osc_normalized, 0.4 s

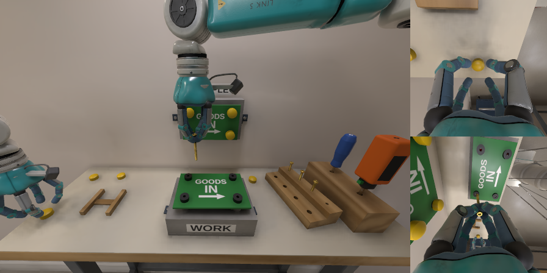R 454 23 215, -1 0 -100, -78 62 0, 0, tips 0 -5 123, 6 0 123, 0 9 124, -7 0 123. L 411 426 38, 1 0 -100, -71 -70 0, 40, tips 0 27 123, 27 0 123, 0 -27 123, -27 0 123. Base. Head 0 25. Camera 168 0 347, 91 0 -42, 0 -100 0

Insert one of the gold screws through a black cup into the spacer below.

[0.015, 0.123, -0.164, -0.010, 0.005, -0.168, 1.00, 0.000, 0.000, 0.000, 0.000, 0.000, 0.000, 0.000, 0.000, 0.000, -0.006, 0.000, 0.000, 0.000, 0.000, 0.000, 0.000, 0.000, 0.000, 0.37, 0.000, 0.000, 0.000, 0.000, 0.000, 0.000, 0.000, 0.000, 0.000, 0.000, 0.000, 0.000, 0.000, 0.000, 0.000, 0.000, 0.000]
